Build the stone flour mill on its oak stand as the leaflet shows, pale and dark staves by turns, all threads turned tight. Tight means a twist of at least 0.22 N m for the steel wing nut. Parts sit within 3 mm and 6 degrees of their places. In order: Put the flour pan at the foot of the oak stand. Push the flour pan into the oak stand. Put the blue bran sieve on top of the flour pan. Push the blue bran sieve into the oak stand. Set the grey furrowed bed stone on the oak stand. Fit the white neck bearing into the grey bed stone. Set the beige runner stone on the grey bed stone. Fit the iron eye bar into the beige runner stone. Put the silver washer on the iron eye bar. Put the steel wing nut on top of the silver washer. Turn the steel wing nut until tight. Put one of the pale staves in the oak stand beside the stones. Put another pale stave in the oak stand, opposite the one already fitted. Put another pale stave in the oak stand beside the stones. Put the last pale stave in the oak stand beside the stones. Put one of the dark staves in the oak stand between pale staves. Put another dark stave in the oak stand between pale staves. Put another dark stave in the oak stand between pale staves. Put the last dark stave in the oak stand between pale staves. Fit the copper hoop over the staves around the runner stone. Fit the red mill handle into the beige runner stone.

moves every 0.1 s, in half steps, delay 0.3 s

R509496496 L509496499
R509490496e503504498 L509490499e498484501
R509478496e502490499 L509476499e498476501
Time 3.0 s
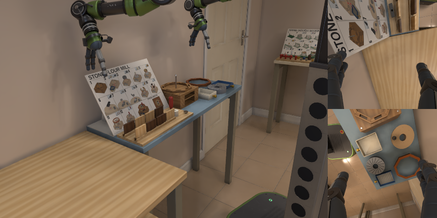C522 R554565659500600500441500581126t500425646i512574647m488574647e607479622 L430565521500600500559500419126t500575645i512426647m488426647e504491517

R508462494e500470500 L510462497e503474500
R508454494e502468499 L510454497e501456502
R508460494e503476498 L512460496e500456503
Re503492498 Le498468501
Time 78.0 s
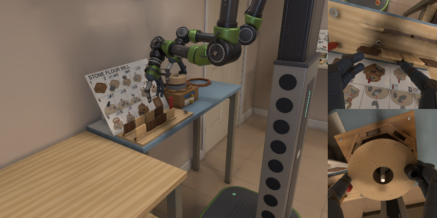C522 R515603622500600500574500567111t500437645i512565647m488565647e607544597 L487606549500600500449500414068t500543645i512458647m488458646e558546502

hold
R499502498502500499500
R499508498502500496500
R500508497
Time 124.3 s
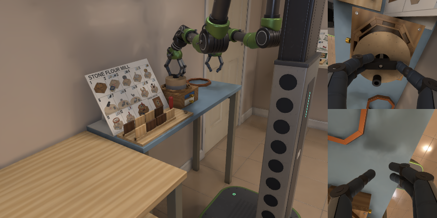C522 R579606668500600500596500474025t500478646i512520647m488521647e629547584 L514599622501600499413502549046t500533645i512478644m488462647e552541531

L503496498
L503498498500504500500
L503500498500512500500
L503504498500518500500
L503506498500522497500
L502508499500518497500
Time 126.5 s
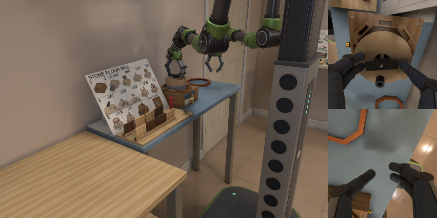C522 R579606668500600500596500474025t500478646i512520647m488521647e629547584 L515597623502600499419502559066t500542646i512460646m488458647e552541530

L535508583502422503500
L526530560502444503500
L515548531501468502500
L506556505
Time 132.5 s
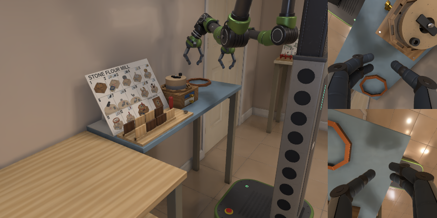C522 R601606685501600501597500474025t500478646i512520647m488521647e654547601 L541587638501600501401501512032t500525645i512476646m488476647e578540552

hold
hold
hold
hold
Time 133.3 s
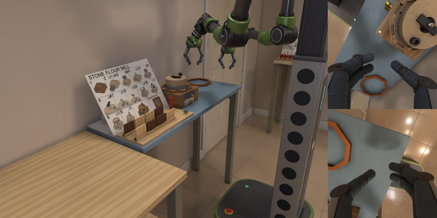C522 R602606686500600501597500474025t500478646i512520647m488521647e654547601 L543586638501600500401500512032t500525645i512476646m488476647e578539552

L485512442500488500500
L476520404500480500500
L469524377500474500500
L465528361500472500500
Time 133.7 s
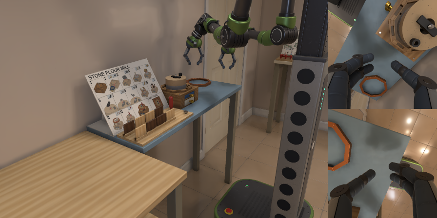C522 R603606686500600500597500474025t500478646i512520647m488521647e654547601 L542587636500600500400500510032t500525645i512476646m488476647e578540549

L464530353500470500500
L463536355500470500500
L464542356498470501500
L466556362498470501500
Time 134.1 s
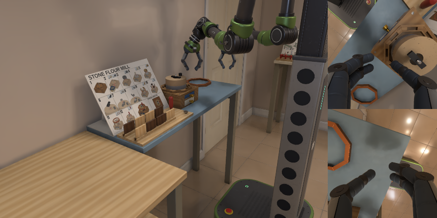C522 R603606686500600500597500474025t500478646i512520647m488521647e654547601 L537592615501600501400501495032t500525645i512476646m488476647e580545534

L468570368498472501500
L471586376498474501500
L472596385498476501500
L475602393498478501500
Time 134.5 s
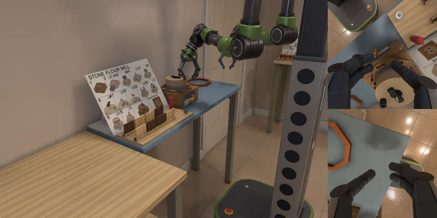C522 R603606686500600500597500474025t500478646i512520647m488521647e654547601 L531600592501600500402501478032t500525645i512476646m488476647e585547518

L478602403500480500500
L485592427501486502500
L492578454501490502500
L497550478
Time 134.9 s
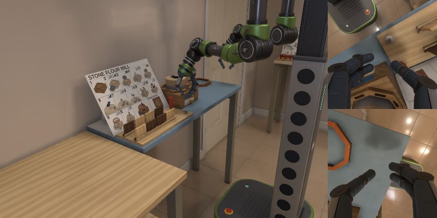C522 R603606686500600500597500474025t500478646i512520647m488521647e654547601 L526616574501600500406501466032t500525645i512476646m488476647e590546510

L499526491
hold
hold
hold
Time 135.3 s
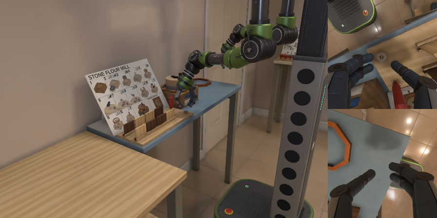C522 R603606686500600500597500474025t500478646i512520647m488521647e654547602 L525627569500600500408500462032t500525645i512476646m488476647e591546509

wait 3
L501500502
hold
hold
L502498499
hold
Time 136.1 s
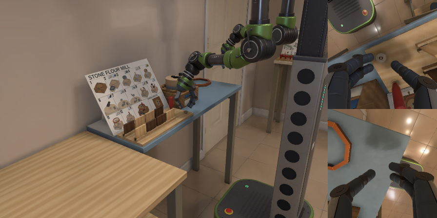C522 R603606686500600500597500474025t500478646i512520647m488521647e654547601 L525627569500600500408500462032t500525645i512476646m488476647e591546509

hold
L500516497
L502532499
L502542499
L502540499t500496500i500503500m500504500
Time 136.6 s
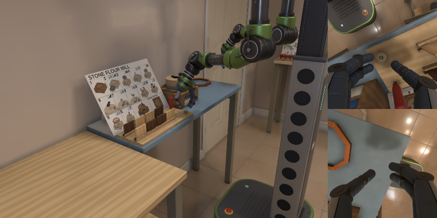C522 R603606686500600500597500474025t500478646i512520647m488521647e654547601 L525627569500600500408500462032t500525645i512476646m488476647e591546509

L502528499i500504500m500505500
L502514499500502500500t500496500m500505500
Lt500496500i500504500m500505500
Lt500496500i500504500m500505500
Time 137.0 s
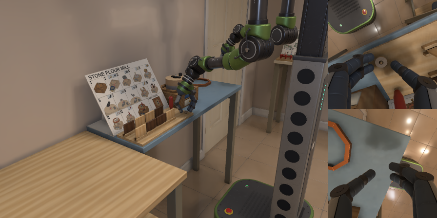C522 R603606686500600500597500474025t500478646i512520647m488521647e654547602 L525634569500600500408500462027t500522645i512478646m488479647e590546511

L500500497t500496500m500505500
Lt500496500i500504500m500505500
Lt500501500i500504500m500501500
Lt500498499i500501500m500502499
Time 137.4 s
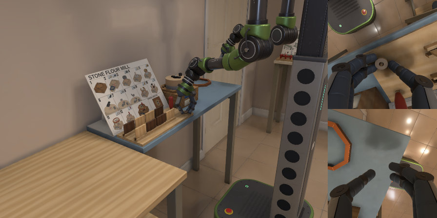C522 R603606686500600500597500474025t500478646i512520647m488521647e654547601 L525634569500600500407500462018t500518645i512482646m488484647e590546511

Lt500494498i500502499m500505498
Lt500491497i500504498m500507498
Lt500491497i500505498
L502496499i500506498m500507498
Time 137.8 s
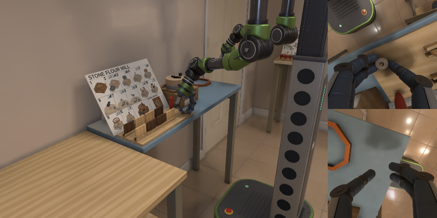C522 R603606686500600500597500474025t500478646i512520647m488521647e654547602 L525634569500600500407500462017t500518645i512483647m488485647e590546511

L503472500500498500500
L503440505
L509402523500490500500
L517376544500480500500
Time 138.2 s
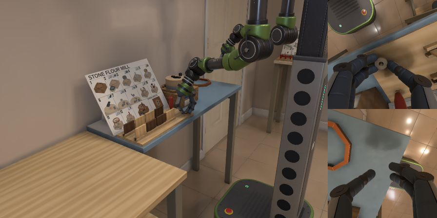C522 R603606686500600500597500474025t500478646i512520647m488521647e654547602 L525633569500600500407500462015t500516645i512483646m488486647e590546511

L519364568500472500500
L517366589499466498500
L506384611499462498500
L497404630499458498500
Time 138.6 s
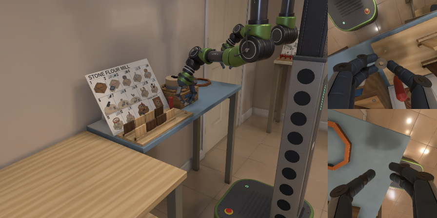C522 R603606686500600501597500474025t500478646i512520647m488521647e654547601 L527616575500600500411500454015t500516645i512483646m488486647e589546511

L483424645500456500500
L475440651500456500500
L458454648500460500500
L447466636500468500500
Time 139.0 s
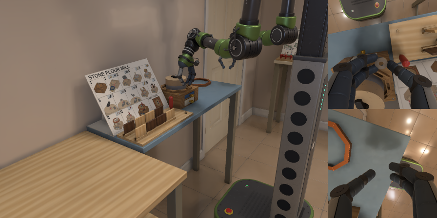C522 R603606686500600500597500474025t500478646i512520647m488521647e654547602 L527599594500600500423500436015t500516645i512483646m488486647e579546529

L444490604502478499500
L453512565
L470518531
hold
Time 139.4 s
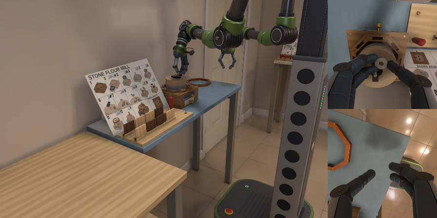C522 R603606686500600500597500474025t500478646i512520647m488521647e654547601 L519593618500600499438500422015t500516645i512483646m488486647e568537553

L496502501
hold
hold
hold
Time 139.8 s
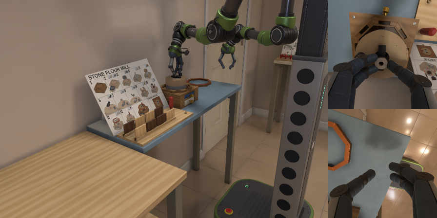C522 R603606686500600500597500474025t500478646i512520647m488521647e654546601 L515596622500600500439500421015t500516645i512483646m488486647e565534558

L499506498
L499512498502500499500
L499516498
L499514498
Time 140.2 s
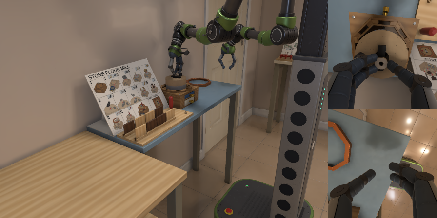C522 R603606686500600500597500474025t500478646i512520647m488521647e654547601 L515596622500600500439500421015t500516645i512483646m488486647e565534558

L500508497502500499500
hold
L500500497
hold
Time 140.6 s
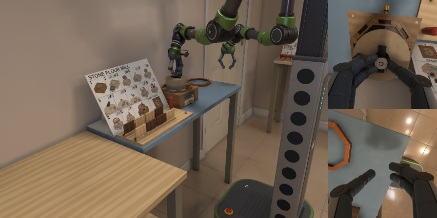C522 R603606686500600500597500474025t500478646i512520647m488521647e654547601 L515599622501600501439501421015t500516645i512483646m488486647e564534559

Lt500493498i500507498m500506498
hold
L500502497
L500506497
L500508497
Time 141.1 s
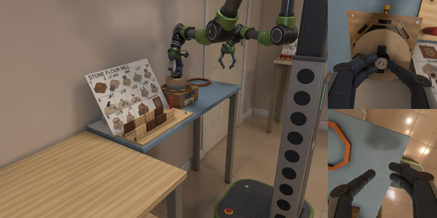C522 R603606686500600500597500474025t500478646i512520647m488521647e654547601 L515599622501600501439502421015t500516645i512483646m488486647e564534558

L500506497
L500506497t500496499i500503499m500503499
Lt500499500i500499500m500499501
Lt500501500i500498500m500498501
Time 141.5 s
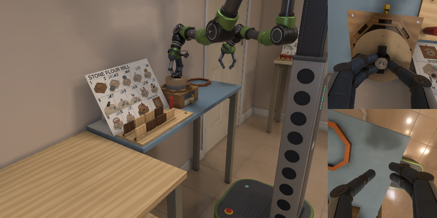C522 R603606686500600500597500474025t500478646i512520647m488521647e654546601 L515599622501600502439502421014t500516645i512484646m488487646e564534559

Lt500503500i500497500m500497501
L501484494500498500500t500504500i500497500m500497500
L500456493500496500500
L494448475510476503500t500507500i500493500m500491500
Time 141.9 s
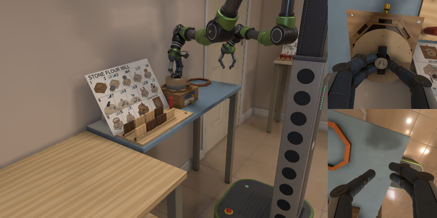C522 R603606686500600500597500474025t500478646i512520647m488521647e654547601 L515600622501600501439502421018t500518645i512481646m488484647e564534559

L485464444525446507500t500511500i500489500m500487500
L480494413539416509500i500491500
L475516395550396508500t500506500
L472524392552384505500
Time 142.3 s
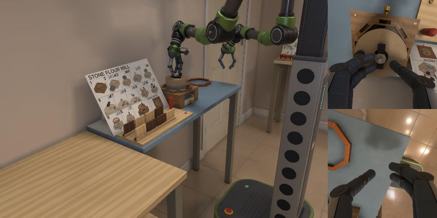C522 R603606686500600500597500474025t500478646i512520647m488521647e654547601 L514594619499600506448505415034t500526646i512474647m488476647e565536555

L473528396550378498500
L474526405545374490500
L477526413539374482500
L477524416531372475500
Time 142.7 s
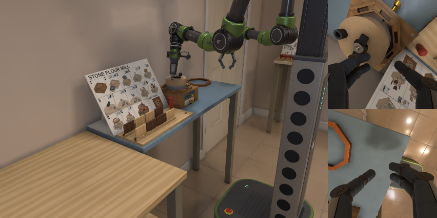C522 R603606686500600500597500474025t500478646i512520647m488521647e654547601 L509597603485594529506530405045t500532646i512469647m488470647e570543536

L478524417526374467500
L475522417519374462500
L474524415515374455500
L472524412508374450500
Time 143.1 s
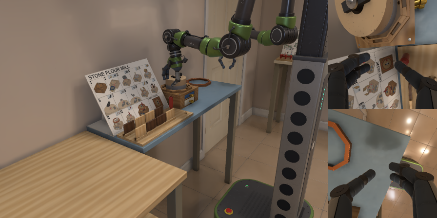C522 R603606686500600500597500474025t500478646i512520647m488521647e654547601 L505601590472591532568542440045t500532646i512469647m488470647e574545526

L469526409504376443500
L468528403498378438500
L465530395492382430500
L465532395491384435500
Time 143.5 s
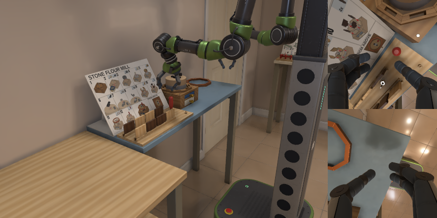C522 R603606686500600500597500474025t500478646i512520647m488521647e654547601 L500605575479596520598521505045t500532646i512469647m488469647e572545524

L468532400495386452500
L478536417496402471500
L487542443498430487500
L496540466498458494500
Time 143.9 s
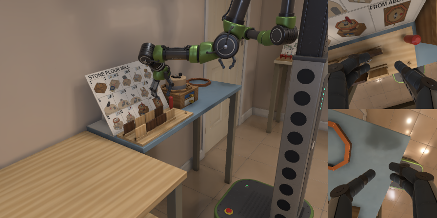C522 R603606686500600500597500474025t500478646i512520647m488521647e654547601 L495611559505599511575489565045t500532646i512469647m488469647e563544522

L500528486
hold
hold
hold
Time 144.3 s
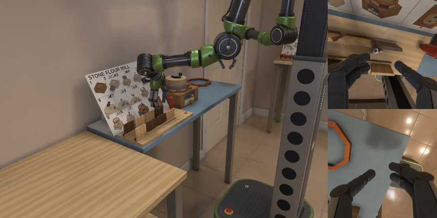C522 R603606685500600501597500474025t500478646i512520647m488521647e654547601 L493617551508599512550485586045t500532646i512469647m488469647e564544519

hold
L503522500500498503500
L504546502500496503500
L504564502
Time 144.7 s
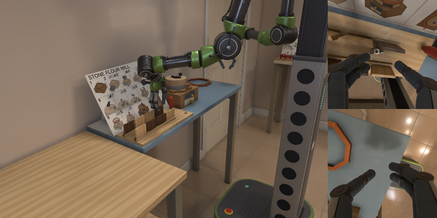C522 R603606686500600500597500474025t500478646i512520647m488521647e654547601 L493618551507599512549486586045t500532646i512469647m488469647e564544519

L501566502500496500500
L501562502
L500554500t500496500i500504500m500505500
L502538499t500495500i500505500m500506500
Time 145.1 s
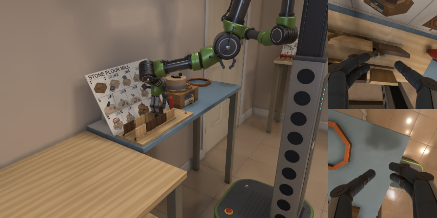C522 R603606686500600501597500474025t500478646i512520647m488521647e654547601 L493626552506599512547486587045t500532646i512469647m488469647e562544520

L502518499t500495500i500505500m500506500
Lt500495500i500505500m500506500
Lt500495500i500505500m500505500
Lt500495500i500505500m500505500
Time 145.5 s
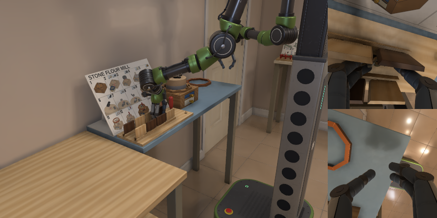C522 R603606686500600501597500474025t500478646i512520647m488521647e654546601 L493633552506599512547486587036t500527646i512473646m488475647e558543520

Lt500495500i500505500m500505500
Lt500495500i500505500m500505500
Lt500495500i500505500m500505500
Lt500497500i500505500m500506500
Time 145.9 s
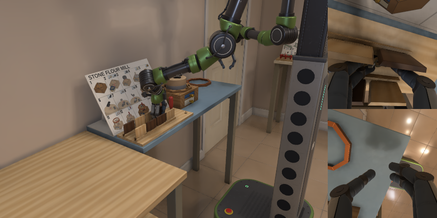C522 R603606686500600501597500474025t500478646i512520647m488521647e654547601 L493634552506599512547487587026t500521646i512477646m488480647e558543520

Lt500500499i500505500m500501500
Lt500501500i500505500
Li500506500
hold
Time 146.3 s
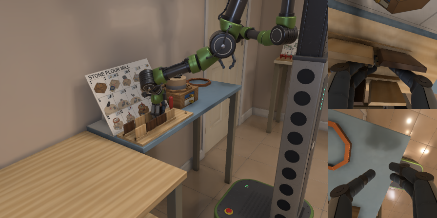C522 R603606686500600501597500474025t500478646i512520647m488521647e654547601 L493634551506599512547487587021t500519646i512479647m488483647e559543520

Li500506500
Li500507499
Lt500496499i500504499m500503499
Lt500492497i500505498m500506498
